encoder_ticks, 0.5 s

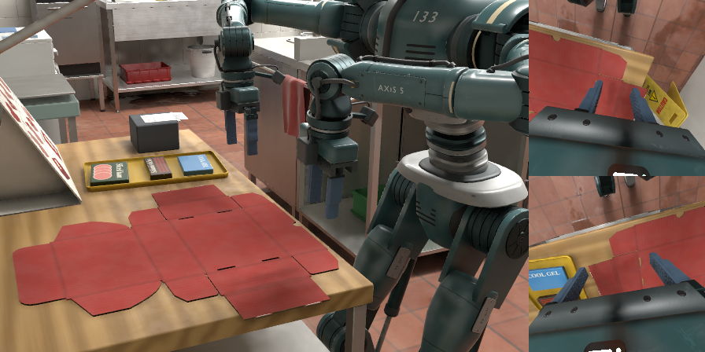R joints 100 57 -104 125 93 -77 71, 369 -193 119, 0 9 -100, 8 99 9, 110. L joints 89 51 -91 117 91 -84 63, 397 169 121, -1 -9 -100, 7 99 -9, 50. Torso joints 426. Base. Camera 930 996 523, -43 -84 -34, -89 46 0
3182,2692,863,3465,3105,1168,2861,110,3057,2624,1014,3384,3081,1091,2760,50,426,0,0,2048

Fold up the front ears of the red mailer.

3058,2646,799,3428,2960,1273,2896,50,2939,2595,954,3356,2941,1187,2776,50,427,0,0,2048
